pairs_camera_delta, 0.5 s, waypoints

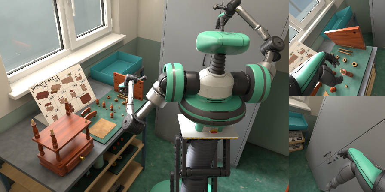R 494 -434 1609, -4 82 57, -3 -57 82, 96, tips 15 -12 123, 21 106 124, 4 106 125, -13 107 122, -28 104 102. L -117 -2 1688, -4 83 56, 43 52 -74, 37, tips 15 -21 125, 23 -72 126, 6 -73 125, -10 -40 66, -22 -39 60. Base. Camera 1112, 3 -82 -57

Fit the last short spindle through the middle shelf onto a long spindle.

R: position x=+0 y=+0 z=+0 | L: position x=-1 y=+40 z=+26 rotation rx=+0.5 ry=+0.0 rz=+0.2 grip=-1 middle middle_x=+0 middle_y=+0 middle_z=+0 ring ring_x=+0 ring_y=+0 ring_z=+0 little little_x=+0 little_y=+0 little_z=+0 | base forward=+0 left=+0 turn_left=+0.0
